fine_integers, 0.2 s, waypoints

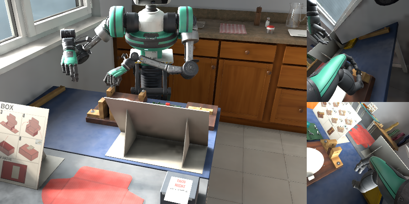R 469 -379 966, 0 0 -100, 98 21 0, 27, tips 15 26 124, 24 68 125, 6 68 125, -10 40 66, -22 39 59. L 273 -231 826, 11 -21 -97, -49 84 -24, 7, tips 18 -31 107, 18 -62 108, 7 -44 65, -10 -42 58, -22 -41 52. Base. Camera 1833 27 1542, -89 -1 -46, -1 100 0
46946,-37913,96645,19725,24440,-19,2722,1493,2574,12394,2396,6788,12529,638,6805,12481,-966,4026,6568,-2163,3897,5921,27271,-23069,82643,-7950,29595,-3690,723,1778,-3079,10659,1850,-6164,10822,670,-4440,6463,-958,-4160,5777,-2173,-4144,5198,0,0,0

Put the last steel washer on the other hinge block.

46962,-37916,96636,19726,24443,-19,2719,1498,2563,12394,2395,6707,12528,637,6809,12478,-970,4021,6551,-2118,3931,5910,27243,-23005,82491,-8008,29803,-2911,0,1793,-3337,10488,1908,-5731,10628,672,-4448,6464,-965,-4173,5768,-2121,-4058,5254,6,-2,5
